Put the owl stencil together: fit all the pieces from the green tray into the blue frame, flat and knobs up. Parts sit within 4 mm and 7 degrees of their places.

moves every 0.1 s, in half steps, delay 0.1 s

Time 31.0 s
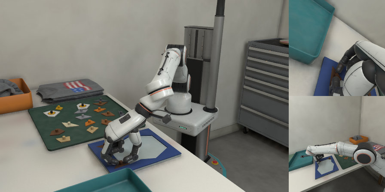C520 R482640459495600500405495468005t524547654i526584657m510564592r485560582l469559574e541567575

R496472507500502500500m499499510r500499505l500500505
R490464514500506500500m500500503l500500504
R476462531500512500500m500500503r500500503
R459468550500520500500m500500503r500500503l500500502
R441478572500532500500r500500503l500500502
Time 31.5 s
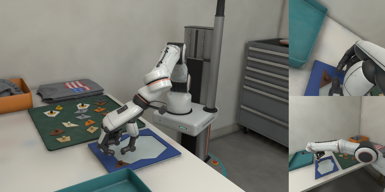C520 R479632464494600500403494475007t524547654i525587657m509562601r486559588l469557581e540565577

R428488594500540500500m500500503r500500503
R424494607500544500500m500500503r500500503l501499502
R427498614502548500500r500499502
R433500613502548499500r500499502
R437500616502548499500l501499501
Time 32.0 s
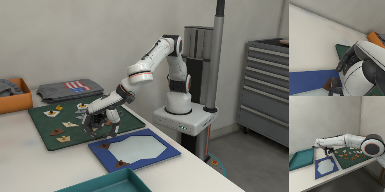C520 R460630490495600500401495515006t524547654i525587657m509561605r486558593l469557583e535558585

R442500618504546501500r500499501
R449500617504548501500
R458500615504548501500
R461500616504548499500
R467500618504546499500
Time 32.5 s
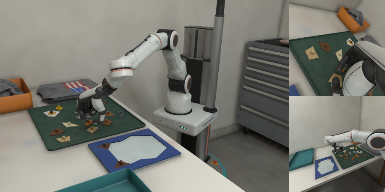C520 R446630522495600502417495556006t524547654i525587657m509561605r486557594l470556584e531552595

R471500620504548499500
R478500614504548499500
R482500615504548499500
R489500615502548499500
R495500614502548499500
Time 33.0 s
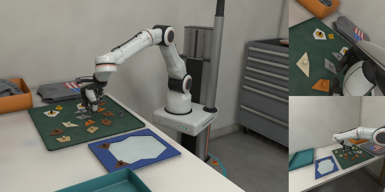C520 R440630554497600504450495587006t524547654i525587657m509561605r486557594l470556584e527548603

R500500611504548499500
R502500610504548499500
R509504605502548499500
R514510602502546499500
R517516599504546499500
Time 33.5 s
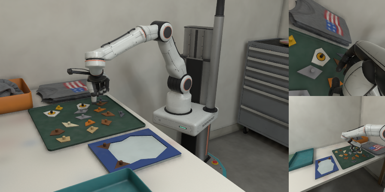C520 R441631583499600504493496600006t524547654i525587657m509561605r486557594l470556584e525545613

R521520592503544497500
R519520573503536497500
R515520555502526499500
R510518533502516499500
R506510516502508499500
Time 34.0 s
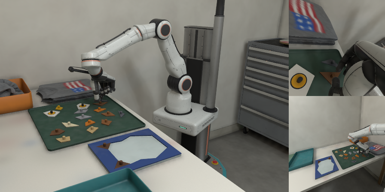C520 R445636603501600504525495597006t524547654i525587657m509561605r486557594l470556584e524543621

R503504505
hold
R502500500
hold
hold
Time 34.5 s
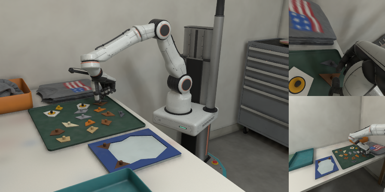C520 R446637604502600505528494596006t524547654i525587657m509561605r486557594l470556584e523543621

hold
hold
R502500500
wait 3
R500504500
R500512500
R500516500
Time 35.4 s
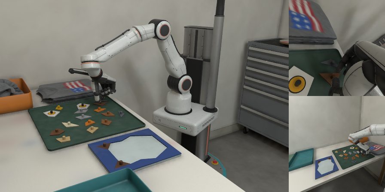C520 R446638604502600506528494596006t524547654i525587657m509561605r486557594l470556584e523543621

R500514500t500502500i500496499
R502510500t500505500i501494499
R501506502
Ri500495500
Rt500503500i500496500
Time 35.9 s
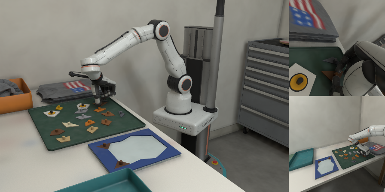C520 R446642604502600506527494596000t524551654i526582656m509561605r486557594l470556584e522544620

Rt500499499i500499499m500500499r500500499
R502500500t501501498i501498498m500500496r500500496l500500497
Rm500499495l501500496
R502500500t501504499i501497499m500500495r500500496l501501496
Rt500503500m500500495r500500496l501501496
Rm500500495r500501496
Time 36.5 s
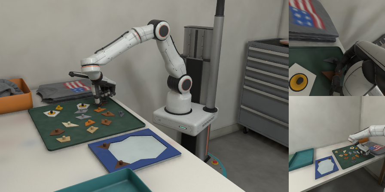C520 R446642604502600506527494596000t525551653i526581656m509561600r486557590l470556581e522544620

Ri500497499m500500496r500501496l500501497
Rm500500496r500501496l500501497
Rm500501497l500501497
R500492502t500503499m500501497r500501497
R500482500
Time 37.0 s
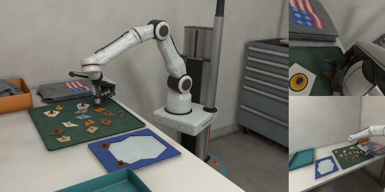C520 R446642604502600506527494596000t524551654i526580656m509562594r486558584l469558576e522544620

R500470498m500501499r499502498l500501499
R498460491500496502500
R494458474500488500500
R492464455502478500500
R488476431502468500500
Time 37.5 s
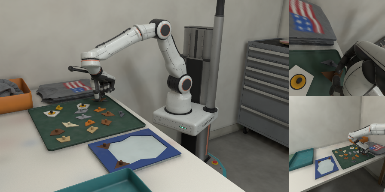C520 R445634601502600505523495597000t524551654i526580656m509563592r485559582l469559574e523543620

R486488412500462500500
R490496399500458500500
R494498391498454501500
R498498388498454501500
R505498388498454501500
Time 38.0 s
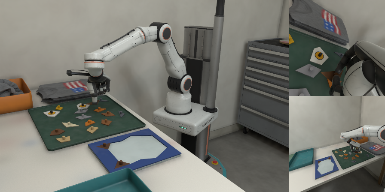C520 R442630576500600507487493599000t524551654i526580656m509563592r485560581l469559574e524546610

R512498384498452501500
R516498384496454501500
R523498382496454501500
R528498383496454501500
R535498381496452501500
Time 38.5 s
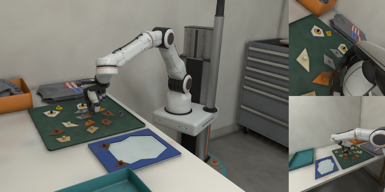C520 R444630544498600507446493584000t524552654i526580656m509563592r485560581l469559574e526551599

R541498380496452501500
R548498380496454501500
R553498383496454501500
R559502383496452501500
R565504384496454501500
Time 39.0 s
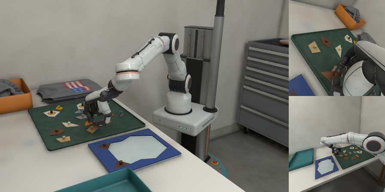C520 R456630511496600505415494553000t524551654i526580656m509563592r485560581l469559574e532557588

R571510388496456501500
R570512398494458501500
R561514418494464499500
R547514442496474499500
R527510465496484499500
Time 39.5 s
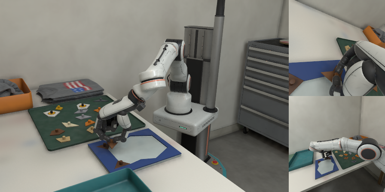C520 R474633482494600503401494516000t524552654i526580656m509563592r485560581l469559574e539563579

R514506485
R505502497496498499500
hold
R500498502
hold
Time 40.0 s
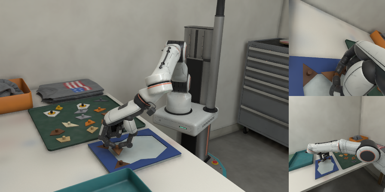C520 R478635477494600501401494509000t524552654i526580656m509563592r485560581l469559574e541563578

hold
hold
R497498503
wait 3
R501504504
R501512506500502500500
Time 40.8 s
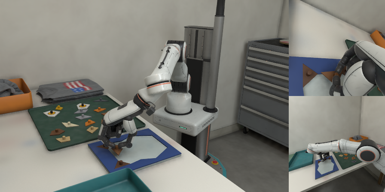C520 R478635477494600501401494509000t524552654i526580656m509563592r485560581l469559574e541563578

R501514504500504500500
R499514504500504500500
R500512502
R500508502500502500500
R500504502
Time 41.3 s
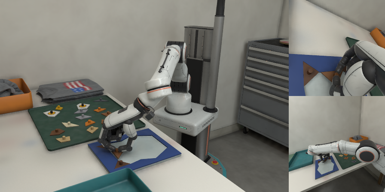C520 R478640478494600501401494511000t524552654i526580656m509563592r485560581l469559574e541564578

R496500501
R496498501
R498498501
hold
R500500502
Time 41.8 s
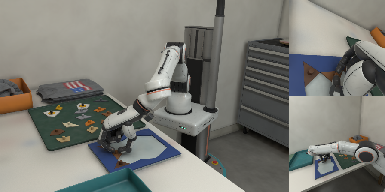C520 R477640477494600502401494512000t524552654i526580656m509563592r485560581l469559574e540565577

hold
hold
hold
Rt501502499
R500496502t500501500i500499500
Rt500499500i500501500
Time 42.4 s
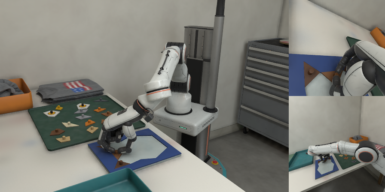C520 R477641477494600502401494512000t524551654i526580656m509563592r485560581l469559574e540565577

hold
R500496502t500498500i500502500
R500494502t500497500i500503500
R499488504t500497500
R499482504i499503500m500499505r500499503l501498503
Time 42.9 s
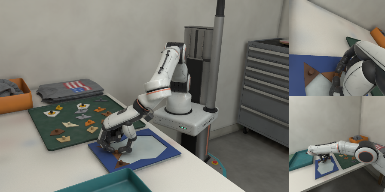C520 R477640477494600502401494512002t524549654i526583657m509563592r485560581l469559574e540565577

R497472505m500499508l501498505
R489466512500504500500m500500509r500498509l500500505
R473464526500514500500t501500500m500500507l500500505
R456468545500522500500m500499505r500499506
R436478567500532500500m499500503r500500503
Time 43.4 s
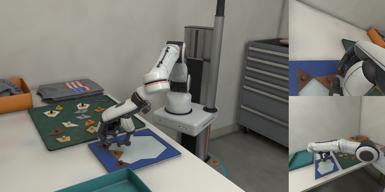C520 R474633480494600502402494516006t524547654i525586657m509562601r486557589l469558580e539564578

R424488582500538500500m499500502r500500503l500499502
R418496593500544500500
R418498599500546498500l501499502
R423500605502548499500m500500501
R428500608504548501500l501499501
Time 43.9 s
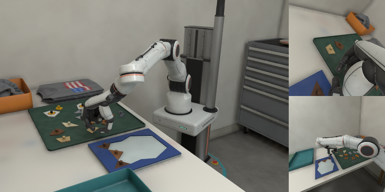C520 R454630502496600502414495551005t525547654i525586657m509561604r486557594l469556583e531562583

R434500610504548501500
R436498612502548500500m500501501
R444500612502546499500
R450500611504546499500
R454500612504548499500
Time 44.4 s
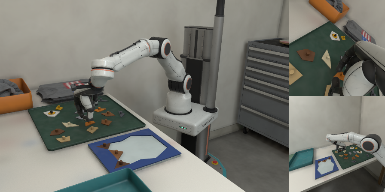C520 R437630532497600503445496583005t525547654i525586657m509561605r486557594l470555584e520561590

R460502612502548499500
R466502613502548500500
R470502616504548501500
R476504614504546499500
R480510615502546499500
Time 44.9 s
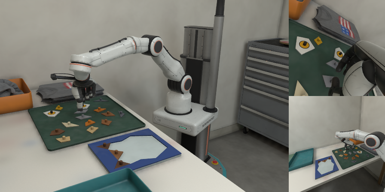C520 R426630562499600504487495599006t525547654i525586657m509562605r486557594l470555584e511560598

R486514610502546499500
R492518601502544499500
R497522582502536499500
R499522562502526499500
R501518539502516499500
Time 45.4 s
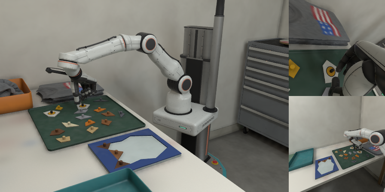C520 R423634589501600504527496596006t525547654i525586657m509562605r486557594l470555584e505559609

R502510519
R502504507502502499500
hold
hold
hold
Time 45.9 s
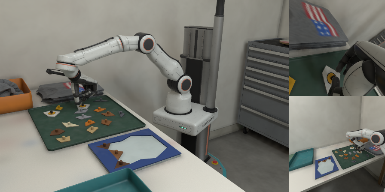C520 R423637595502600505534494594006t525547654i525586657m509562605r486557594l470555584e503559610

hold
hold
R504500499
hold
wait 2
R502504500
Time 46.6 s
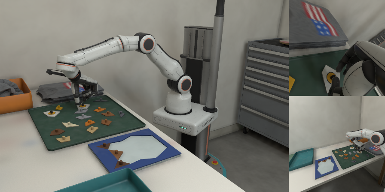C520 R423637594503600506534494594006t525547654i525586657m509562605r486557594l470555584e503559610

R502512500
R502516500500500502500
R502514500t500502500i501497500
R502510500t500505500i501495500
R501506502
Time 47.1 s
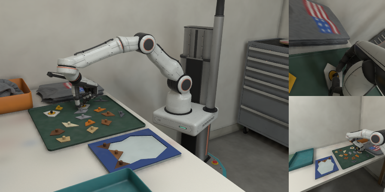C520 R423641594502600506534494594004t525548654i526585657m509562605r486557594l470555584e503559610

Ri500495500
Rt500498501i500498500
Rt500500499i500498498m500500499r500500499
R500500500t500502498i500497497m500499495r500500496l501501496
Ri500497498
R502500500t500503499m500500495r500500496
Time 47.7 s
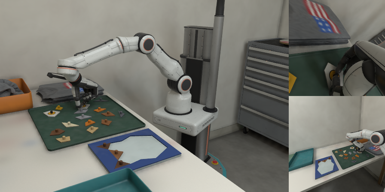C520 R423642594502600506534494594000t525551654i526581656m509562604r486557593l470556583e503560610

Rm500500495r500500496l501501497
Rr500500496l501501497
Rm500500496r500501496l500501497
Rm500500496r500501496l500501497
hold
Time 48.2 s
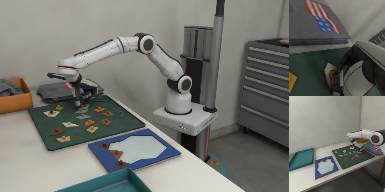C520 R423642594502600506534494594000t524551654i526581656m509561596r486557586l470557577e503560610

R502490500m500501497r500501497l500501497
R502480500
R500468498500498500500i500497499m500502498r500502498
R501462494500494500500
R505460481500482500500
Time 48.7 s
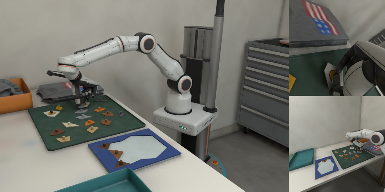C520 R423638594502600505534494594000t524551654i526581656m509563592r486559582l469559574e503559610

R507464465500468500500
R509474445500454500500
R513486429500444500500
R517492420500436502500
R520496418500434502500
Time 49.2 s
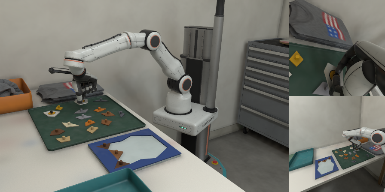C520 R425630582501600506499494600000t524551654i526580656m509564591r486560582l469559574e511555607

R522496417500432502500
R525498415498432501500
R529498416496432501500
R532496417498430501500
R536496418497432503500
